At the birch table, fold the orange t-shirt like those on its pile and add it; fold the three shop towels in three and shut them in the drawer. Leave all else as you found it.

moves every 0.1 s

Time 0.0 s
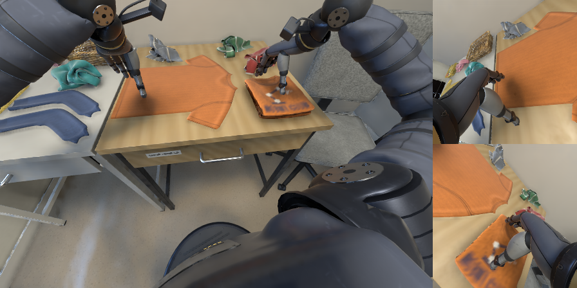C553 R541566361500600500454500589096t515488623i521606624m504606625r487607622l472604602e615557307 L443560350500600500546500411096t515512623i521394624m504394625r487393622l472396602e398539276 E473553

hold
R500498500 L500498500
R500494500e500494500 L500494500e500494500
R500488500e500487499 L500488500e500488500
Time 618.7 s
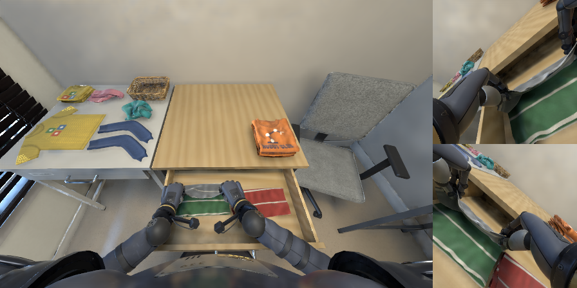C552 R506662308480593531470465589000t517540626i523553626m504550626r488547622l473549609e591625228 L461662308501594535496535407000t515459626i520446626m504448627r488453622l472451609e398618215 E500552

R501506490502500501500 L501507490503500500500
R501506490502500501500 L501507490e500496490
R500507490502500501500 L500507490502500500500e499496491
R500507490502500501500 L500507490503500500500e500496489
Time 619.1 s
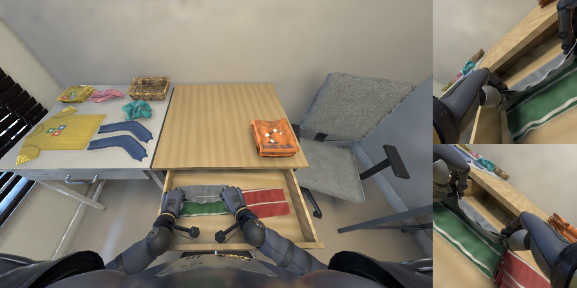C552 R506665304479592534471461587000t517540626i523553626m504550626r488547622l473549609e591625222 L462666304501592539496539408000t515459626i520446626m504448627r488453622l472451609e399617211 E500552

R500507489502500500500 L500507489503500499500
R500507489503500500500 L500506489502500500500
R500507490503500501500 L500507490502500500500
R501507490502500501500 L500507490503500500500
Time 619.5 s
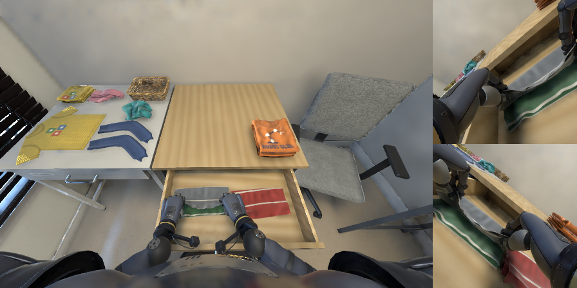C552 R506669299478590537471458586000t517540626i523553626m504550626r488547622l473549609e590624215 L462669299502591542497542410000t515459626i520446626m504448627r488453622l472451609e400616206 E500552

R501507490502500501500e498498487 L500507490503500500500
R500506490503500501500e497498487 L500506490502500500500
R500505492 L500505492502500500500
R500504494501500500500 L501504494
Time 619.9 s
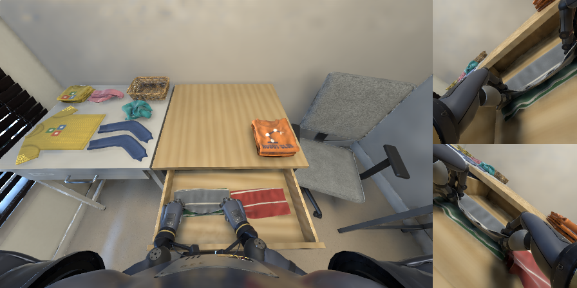C552 R506671295477589540471454584000t517540626i523553626m504550626r488547622l473549609e589622210 L462671295501589546496546411000t515459626i520446626m504448627r488453622l472451609e401614202 E500552

R500502497501500500500 L501503497501500500500
L500501499
hold
hold
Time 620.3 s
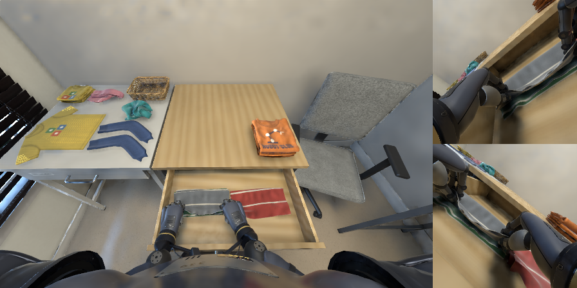C552 R506671295477588541471454584000t517540626i523553626m504550626r488547622l473549609e588622208 L462672294502588547496547412000t515459626i520446626m504448627r488453622l472451609e401614201 E500552

R499499500t501525490m501492496 L500498501i500514495m500509496
R498498500500500501500t500514494i498494497m500500498r499507501l498506501 L500496502500500499500t501486494i501506497m500501497r499493501l498494501
R497498500t499494498i499510500m500510498r499517501l498517501 L499497503499500499500t500507499i501489501m500487499r499483501l498484502
R498498501499500499500t498480499i499520499m500521500r499528502l499525500 L500498502498500500500t500521499i500486499m501480500r499475500l500476500
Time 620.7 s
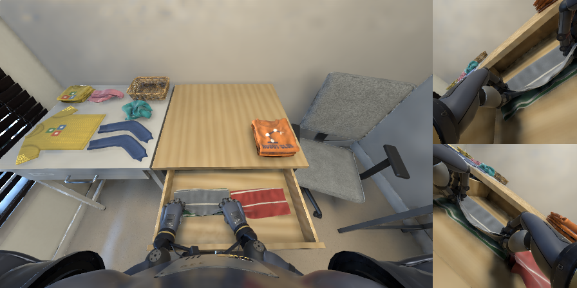C552 R505671295476588541472454584003t516539624i522558626m504555625r487559623l471560611e588622208 L462671295502589546497546411004t515460624i521441626m504442625r487442622l470440611e400614202 E500552

R499498501497500499500t499477499i499520499m500524500r500519500l501518499 L500499501497500500500t500525499i500481499m501478500r500482500l502480499
R499499500496500499500t499483500r501508498 L500500500496500500500t500517500m500487500r501491499l502488499
R499500499496500498500t500494500m500507500r501504498l501506499 L500500499495500501500r501494499l501494499
R499500498495500498500m500501500 L501500498495500500500
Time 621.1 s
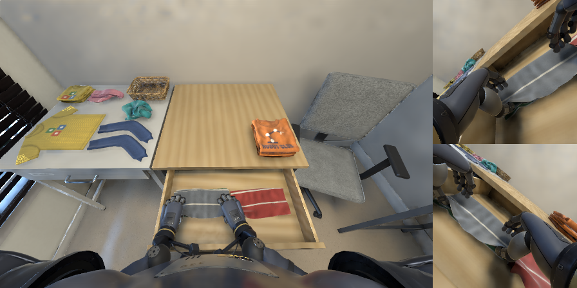C552 R505671294479591536471459587042t515518624i521575625m504576626r487574622l472576609e589623211 L462671294502592540497540408042t515482624i521425625m504425626r487426621l472423609e400614203 E500552

R499500498494500499500 L500500498495500500500r500497500
R499501498494500498500 L500500498494500500500
R499501497494500498500 L500501498493500500500
R499501496494500498500 L500501497493500501500
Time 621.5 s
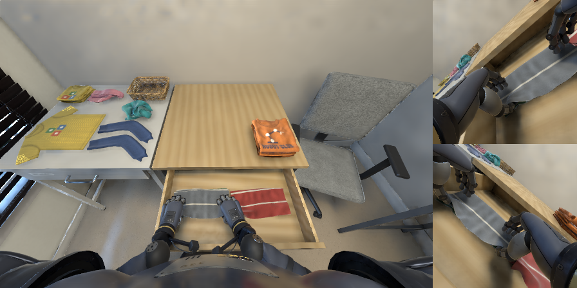C552 R505671293481594527470468590042t515519624i521575625m504575625r488576622l472578609e589624215 L462671293502595531497531405042t515482625i521425625m504425626r487424621l472422609e399614205 E500552

R499500497494500497500 L500501496493500501500
R498500497493500498500 L501500496493500500500
R498501495493500498500 L501500496494500500500
R499501494494500498500 L500501495494500500500
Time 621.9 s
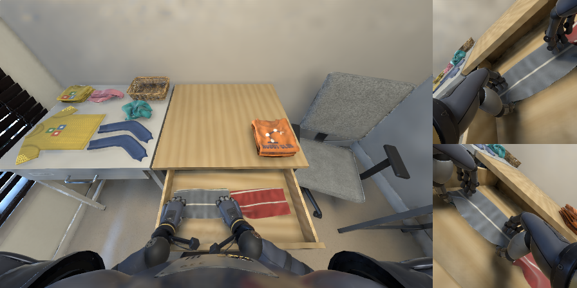C552 R504672290485597517469479593042t515519624i521575625m504575625r488576622l472578609e589625218 L462671291501598521496521402042t515482625i521425625m504425626r487424621l472422609e398615207 E500552

R499499494495500498500 L500500494494500500500
R500498493495500498500 L500498493495500500500
R500497494496500499500 L500497494496500500500
R500496496 L500496496497500501500
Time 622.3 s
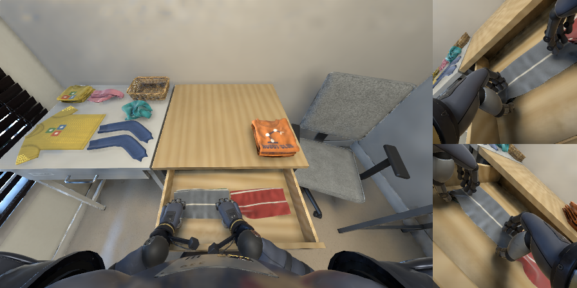C552 R504671288487598511469485594042t515519624i521575625m504575625r488576622l472578609e589625218 L462671288501599514497514401042t515482625i521425625m504425626r487424621l472422609e397614207 E500552

R500497498499500499500 L500497498
hold
hold
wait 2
R500497499501500501500t500492500i500508500m500508500r500508500l501507500 L500498499
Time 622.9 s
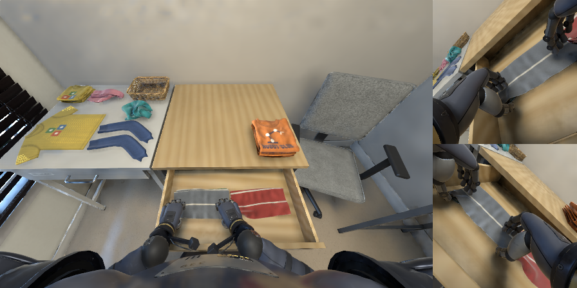C552 R504670287487599510468486594042t515519624i521575625m504575625r488576622l472578609e588625218 L462670287500599514496514401042t515482625i521425625m504425626r487424621l472422609e397614207 E500552

R501493499l501505500 L500495499501500499500
R503490499503500501500m500506500r500506500l501504500 L500491499502500499500
R505488499504500501500l500503500 L500487499503501500500
R508490501506500500500 L501486500504502500500
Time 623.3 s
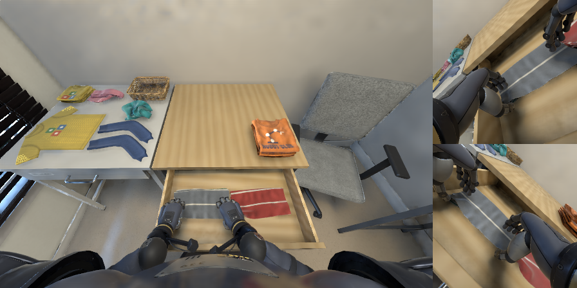C552 R505666287486598514469482593057t515511624i521583625m504583625r487583622l473584609e590624216 L462666287501599516496517401042t515482625i521425625m504425626r487424621l472422609e396613206 E500552

R511493503508501500500e512492495 L502488501505502500500
R513496505508501500500e513491496 L501490502505502500500
R514496507507500500500e512492496 L501490502504502500500
R514497507505500501500 L501491503504502500500
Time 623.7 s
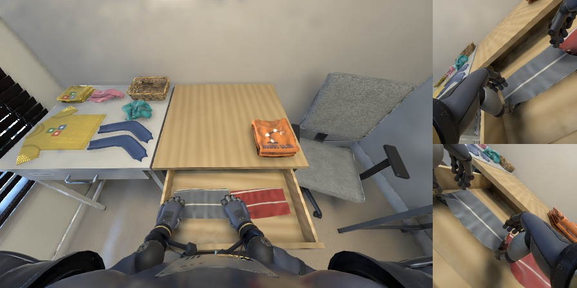C552 R511664289486596526469471591057t515511624i521583625m504583625r487583622l473586609e595620214 L463661288502597523493523403042t515482625i521425625m504425626r487424621l472422609e394611205 E500552

R513498506505500501500 L501492503503501499500
R511498505504500500500 L501493503502501499500
R508499504502501500500 L501495502502501500500
R504499502501501500500 L500497501
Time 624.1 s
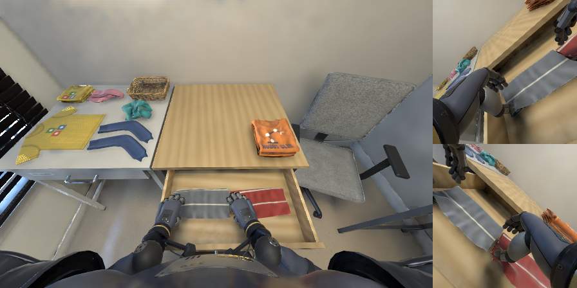C552 R516663292485594531470466589057t515511624i521583625m504583625r487583622l473586609e599618213 L463658289503596527491527404042t515482625i521425625m504425626r487424621l472422609e394611205 E500552

hold
L500500500
hold
hold
R501502501
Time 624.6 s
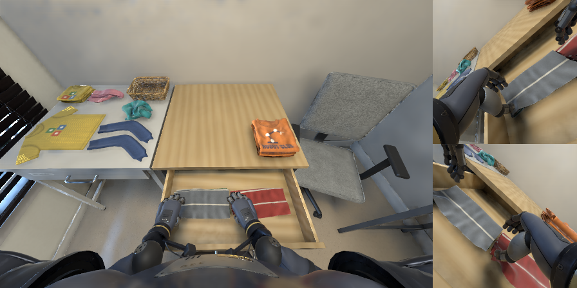C552 R516663292485594531470466589057t515511624i521583625m504583625r487583622l473586609e599618213 L463658289503596527491528404042t515482625i521425625m504425626r487424621l472422609e394611205 E500552

R502503503501500500500
R503505504
R503507504
R503507505501500500500
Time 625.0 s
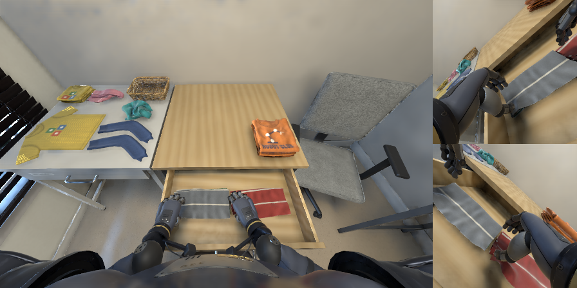C552 R517665294486594532470465589057t515511624i521583625m504583625r487583622l473586609e599618214 L463658289503596527491528404042t515482625i521425625m504425626r487424621l472422609e394611205 E500552

R502507504
R502508504
R501508504
R501509503
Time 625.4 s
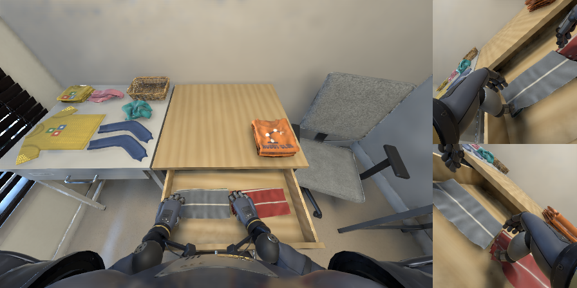C552 R518669296486593533470464589057t515511624i521583625m504583625r487583622l473586609e599618214 L463658289503596527491528404042t515482625i521425625m504425626r487424621l472422609e394611205 E500552

R501509502
R500509501
R499508500
R500507499
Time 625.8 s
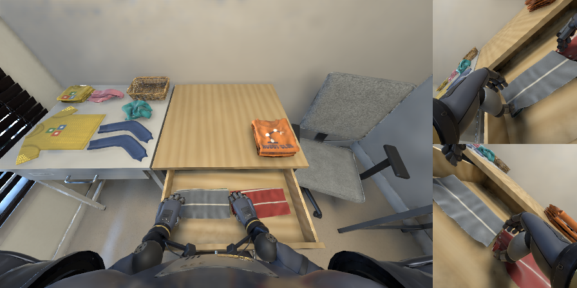C552 R518672296486593533470464589057t515511624i521583625m504583625r487583622l473586609e597619214 L463658289503596527491528404042t515482625i521425625m504425626r487424621l472422609e394611205 E500552

R500505499
hold
R500501500
hold
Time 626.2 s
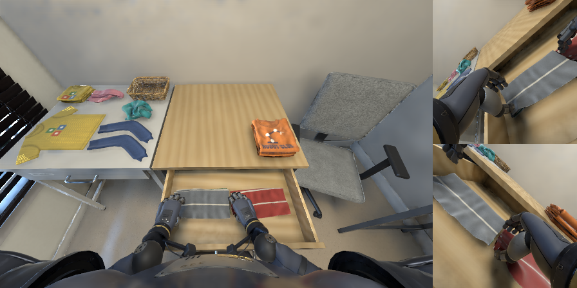C552 R518674296486593533470464589057t515511624i521583625m504583625r487583622l473586609e597619213 L463658289503596527491528404042t515482625i521425625m504425626r487424621l472422609e394611205 E500552

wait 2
R500501501
R499502501
R499502501
hold
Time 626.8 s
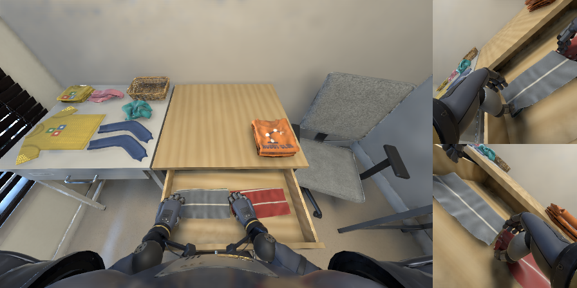C552 R518674296486593533470464589057t515511624i521583625m504583625r487583622l473586609e596619213 L463658289503596527491528404042t515482625i521425625m504425626r487424621l472422609e394611205 E500552

R500500498
R500500495
R500501494
R500501495
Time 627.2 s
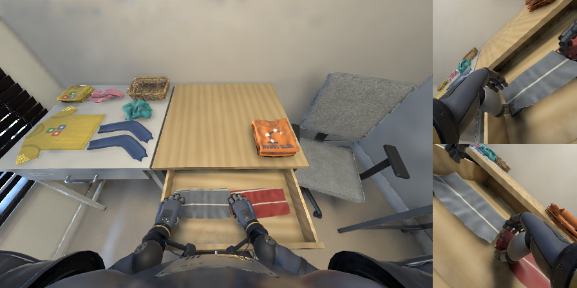C552 R518674295485593533470464589057t515511624i521583625m504583625r487583622l473586609e596619212 L463658289503596527491528404042t515482625i521425625m504425626r487424621l472422609e394611205 E500552

R500501495
R500501495
R500501495
R500501495t500498500
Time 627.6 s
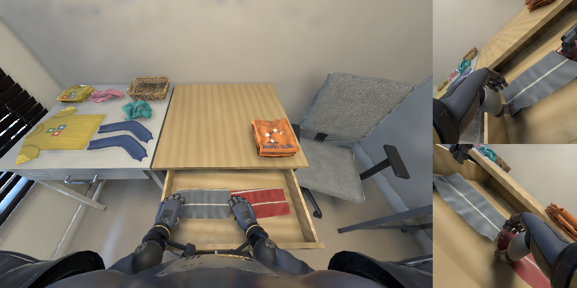C552 R518675292486593533470464589056t515512624i521583625m504583625r487583622l473586609e596618210 L463658289503596527491528404042t515482625i521425625m504425626r487424621l472422609e394611205 E500552

hold
R500501499
Rt500497500
hold
R500500500t501496500
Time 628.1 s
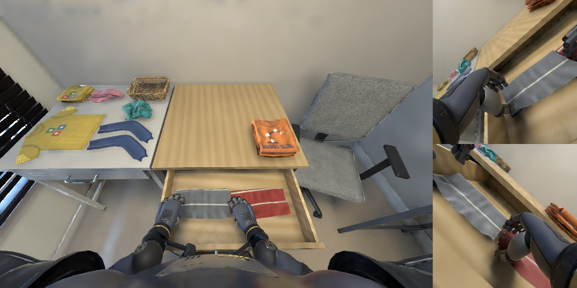C552 R518675292486593533470464589056t515512624i521583625m504583625r487583622l473586609e596618209 L463658289503596527491528404042t515482625i521425625m504425626r487424621l472422609e394611205 E500552

R500496499 L500498500502500500500
R500492499501499500500t501496500 L500496499503501500500
R500486499t500499500 L499494499504501500500e495495498
R501482499502500501500t500501500 L498493499505501500500e494494498
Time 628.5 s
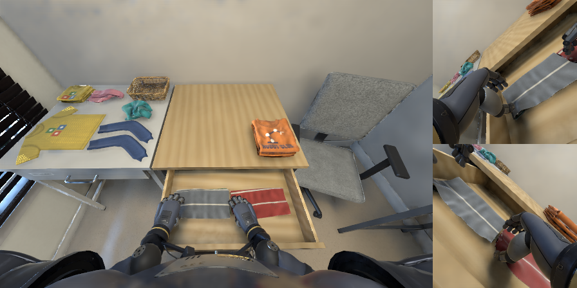C552 R518670291485593534470463588059t516509624i521583625m504583625r487583622l473586609e598617209 L463656289503595532490533406042t515482625i521425625m504425626r487424621l472422609e393610204 E500552

R502481499503500501500 L499494499505501500500
R503481499503500501500t499502500 L499494499505501499500
R504481500503500501500 L499494499505501499500
R505481500503500501500 L498494499504501500500
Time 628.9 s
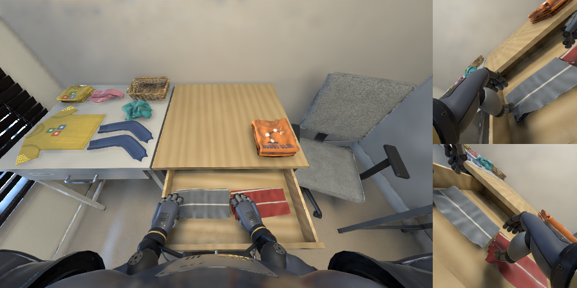C552 R519661291484591538470459586058t515510624i521583625m504583625r487583622l473586609e600614207 L462653289505592539489540409042t515482625i521425625m504425626r487424621l472422609e391607202 E500552

R504481499504501502500 L498494500504501500500
R503481498505501502500e504493492 L498494500505502499500
R503482497506501501500e504493493 L498494499506502499500
R503482498505501501500e503493491 L498494499506501499500
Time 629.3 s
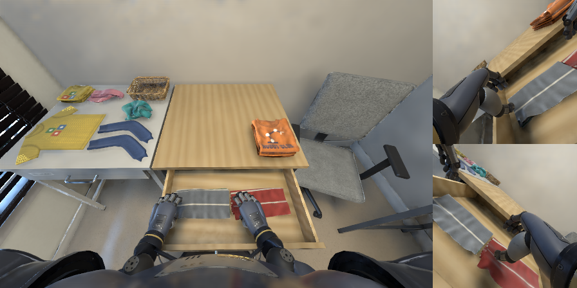C552 R521653290482588545472452583058t515510624i521583625m504583625r487583622l473586609e603611204 L462650289507588546487547413042t515482625i521425625m504425626r487424621l472422609e389604201 E500552

R502485498504501502500e501494492 L498495499504501499500
R501490498503500501500e501496494 L499497499503501499500
R500495499e500498497 L500499500502501500500
Re500499499
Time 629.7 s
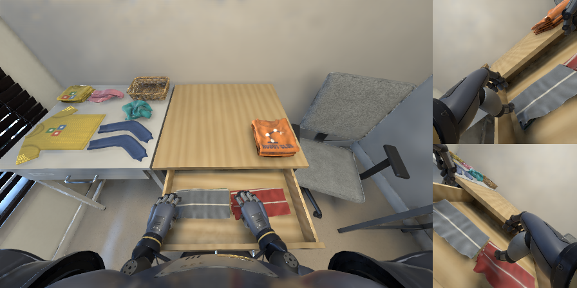C552 R521649290481586548473448581058t515511624i521583625m504583625r487583622l473586609e603609202 L461649289508586550486550415042t515482625i521425625m504425626r487424621l472422609e388602200 E500552

hold
L500500500
B499500500
B493500500
B480500500
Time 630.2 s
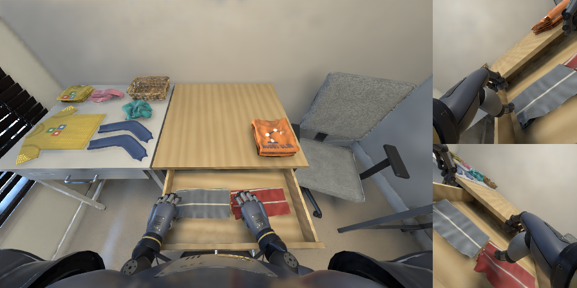C552 R521649289481586548473449582058t515511624i521583625m504583625r487583622l473586609e603609201 L461649289508587549486550415042t515482625i521425625m504425626r487424621l472422609e388602199 E500552

B467500500
R500498496 B455500500
B447500500
B442500500
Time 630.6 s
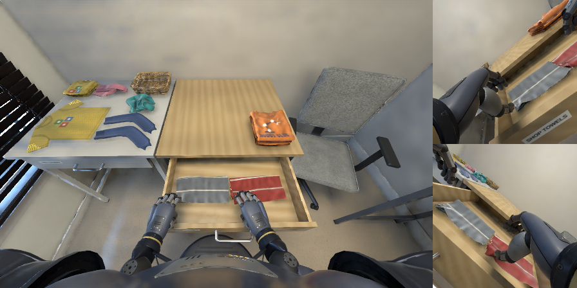C552 R521649290481586548473449582058t515511624i521583625m504583625r487583622l473586609e603609202 L461649289508586550486550415042t515482625i521425625m504425626r487424621l472422609e388602200 E500552

B441500499
B443500499
B448500500
B457500500
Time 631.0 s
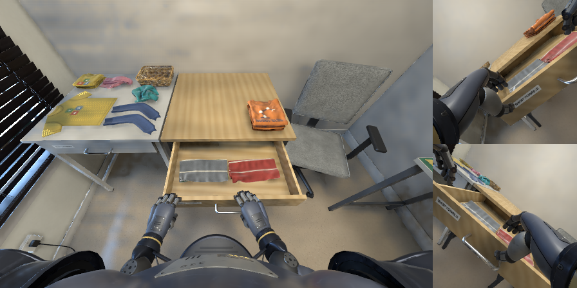C552 R521649290481586548473448581058t515511624i521583625m504583625r487583622l473586609e603609202 L461649290508586550486551415042t515482625i521425625m504425626r487424621l472422609e388602200 E500552

B469500500
B483500500
hold
hold
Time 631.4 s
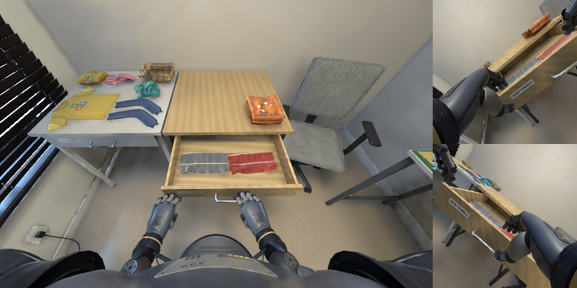C552 R521649290481586548473448581058t515511624i521583625m504583625r487583622l473586609e603609202 L461649290508586550486551415042t515482625i521425625m504425626r487424621l472422609e388602200 E500552

hold
hold
hold
R500503499500501500500t500505500i500495500m500495500r500495500l500495500
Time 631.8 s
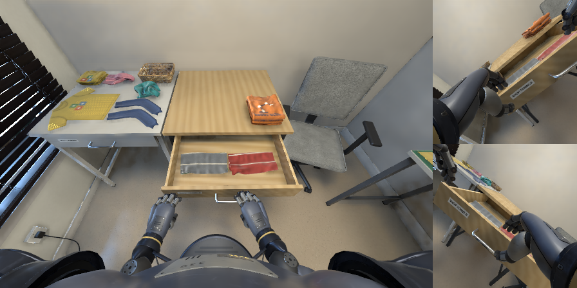C552 R521649290481586548473448581058t515511624i521583625m504583625r487583622l473586609e603609202 L461649289508586550486550415042t515482625i521425625m504425626r487424621l472422609e388602200 E500552

R499507499501502500500
R498509498502502500500t500505500i500495500m500495500r500495500l500495500
R498511497502503500500t500504500i500495500m500495500r500495500l500495500
R498513497502504500500t500504500i500495500m500495500r500495500l500495500
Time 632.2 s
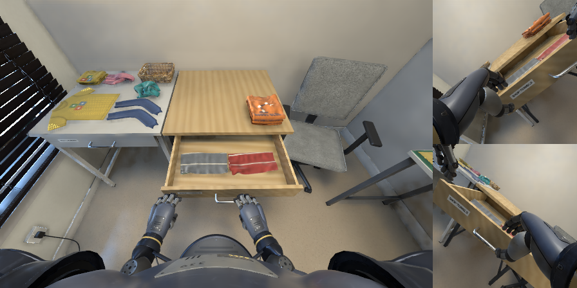C552 R520653289483585550476447581046t515516624i521577625m504577626r488577622l473579609e599610198 L461649289508586550486550415042t515482625i521425625m504425626r487424621l472422609e388602200 E500552

R497514498502503500500t500504500i500495500m500495500r500495500l500495500
R497514499502503500500t500504500i500496500m500495500r500495500l500495500
R497514499501503500500t500504500i500496500m500495500r500495500l500495500
R497513499501503500500t500504500i500496500m500495500r500495500l500495500
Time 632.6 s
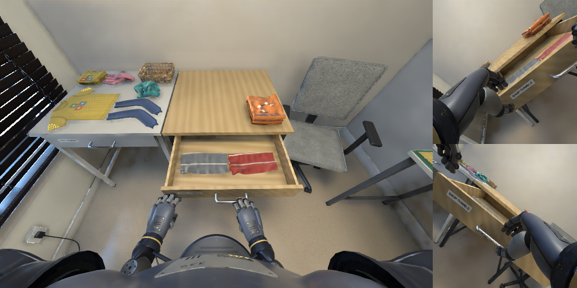C552 R519659288485583553480445581035t515521624i521571625m504570626r488571622l472572609e593612195 L461649289508586550486550415042t515482625i521425625m504425626r487424621l472422609e388602200 E500552

R497513499501503500500t500504500i500496500m500495500r500495500l500495500
R496513499501503500500t500504500i500496500m500494500r500495500l500495500
R496513500501503500500t500504500i500496500m500494500r500495500l500495500
R496513501501503500500t500505500i500496500m500494500r500495500l500495500
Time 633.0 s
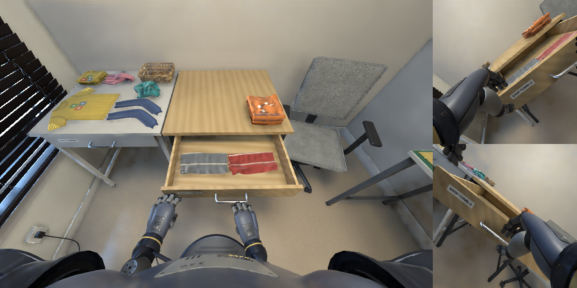C552 R518665288488582556484443581024t515525624i521566625m504563626r488564622l472566609e588615194 L461649289508586550486550415042t515482625i521425625m504425626r487424621l472422609e388602200 E500552

R496513500501502500500t500505500i500496500m500494500r500495500l500495500
R495513500501502500500t500505500i500496500m500494500r500495500l500495500
R495513500501503500500t500505500i500496500m500494500r500495500l500495500
R496513501501503500500t500505500i500495500m500494500r500495500l500495500
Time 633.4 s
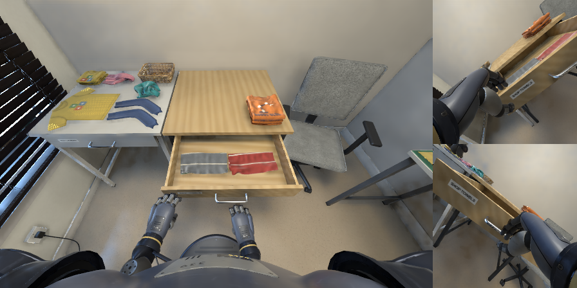C552 R516671289490581557487442580012t515531624i521561625m504556626r488558622l472560609e584618195 L461649289508586550486550415042t515482625i521425625m504425626r487424621l472422609e388602200 E500552

R496512502501503499500t500505500i500495500m500495499r500495500l500495500
R496512504t500505500i500495500r500495500l500495500
R496511505500501500500t500505500i500495500m500498500r500496500
R497508506500501500500t500505500i500495500
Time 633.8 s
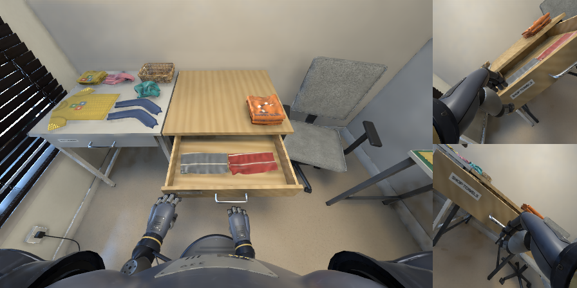C552 R514676290493581559490441580000t515538625i521555625m504551625r487552622l472554609e580620198 L461649289508586550486550415042t515482625i521425625m504425626r487424621l472422609e388602200 E500552

R499504505500501500500t500505500i500495500
R500501503t500503499i500498499m500499499
Rt500508497i500495498m500498499
Rt501512496i500494498m500498499
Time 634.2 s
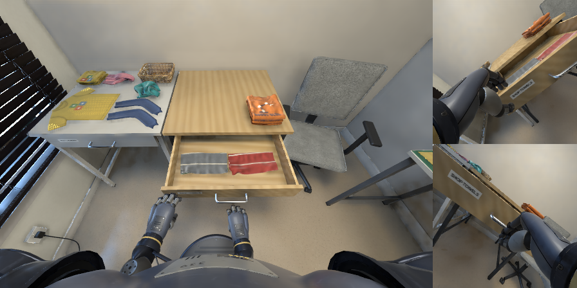C552 R514677292493581559490441580000t515541624i521552625m504550625r488551622l472553609e579621199 L461649289508586550486550415042t515482625i521425625m504425626r487424621l472422609e388602200 E500552

R500500500t500504499i500497499m500499500
hold
R500500502
R500500504m500500499
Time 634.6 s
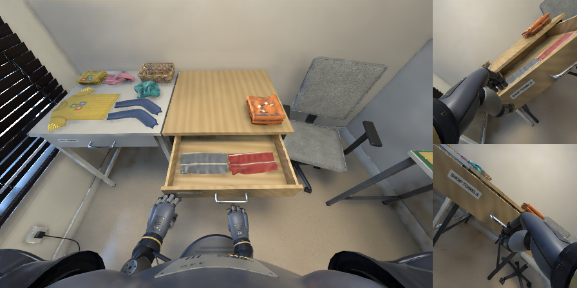C552 R514677292493581559490441580000t515542624i521552625m504550625r488551622l472553609e579622199 L461649289508586550486550415042t515482625i521425625m504425626r487424621l472422609e388602200 E500552

R500500505
R500500506
R500500506m500499500
R500500507
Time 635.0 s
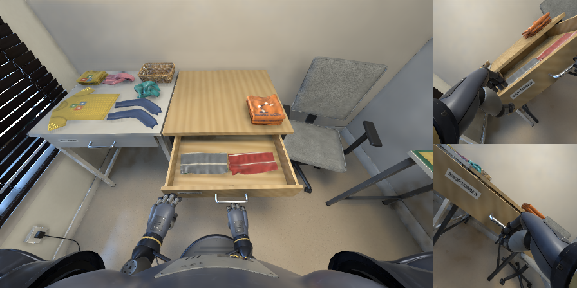C552 R514677295493581559490441580000t515542624i521552625m504550625r488551622l472553609e578622200 L461649289508586550486550415042t515482625i521425625m504425626r487424621l472422609e388602200 E500552

R500500508
R500500509
R500500511
R500500513
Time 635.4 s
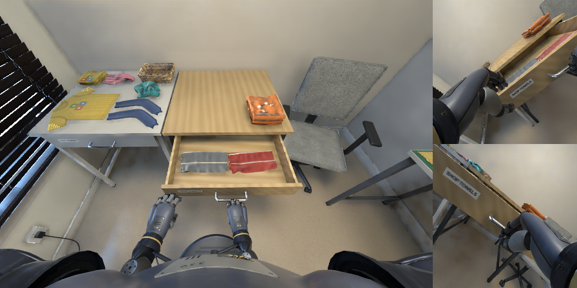C552 R514677299493581559490441580000t515542624i521552625m504548624r488551622l472553609e577624202 L461649289508586550486550415042t515482625i521425625m504425626r487424621l472422609e388602200 E500552

R500500515
R500500516
R500500517
R500500518
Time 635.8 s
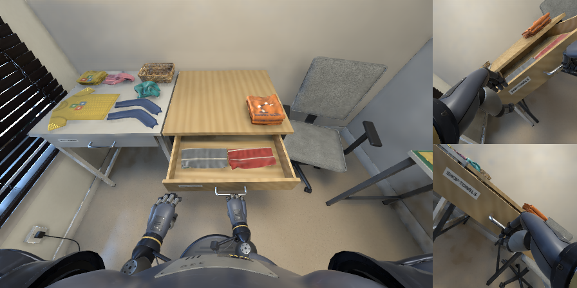C552 R514677306493581559490441580000t515542624i521552625m504548624r488551622l472553609e575626205 L461649289508586550486550415042t515482625i521425625m504425626r487424621l472422609e388602200 E500552

R500500519
R500500518
R500500518
R500500518
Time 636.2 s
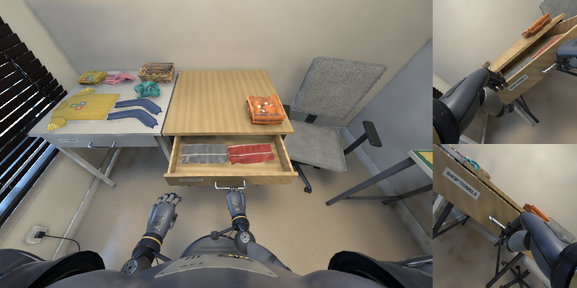C552 R514677313493581559490441580000t515542624i521552625m504548624r488551622l472553609e573628210 L461649289508586550486550415042t515482625i521425625m504425626r487424621l472422609e388602200 E500552

R500500518
R500500516
R500500514
R500500511
